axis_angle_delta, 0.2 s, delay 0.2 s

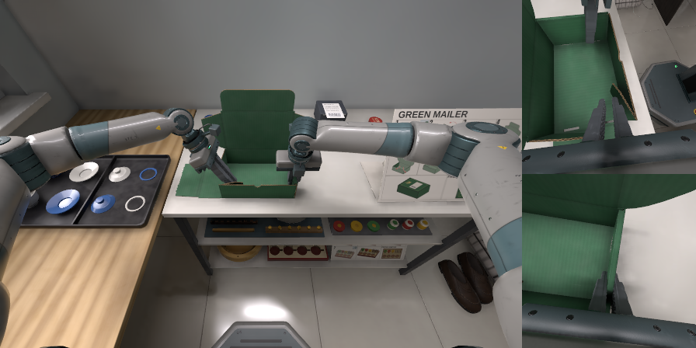R 617 -112 19, 18 -1 -98, 0 -100 1, 9. L 601 98 46, -12 -49 -86, -99 6 11, 14. Base. Head 0 49. Camera 134 0 624, 66 0 -75, 0 -100 0

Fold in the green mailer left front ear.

right position: -0.1 0.0 -0.2; rotation: -0.79 0.54 0.29 0.8; gripper: 0.4
left position: 0.8 1.8 0.1; rotation: 0.03 -0.87 0.49 2.7; gripper: 1.4
base: 0.0 0.0 0.0
head: 0.2 0.0
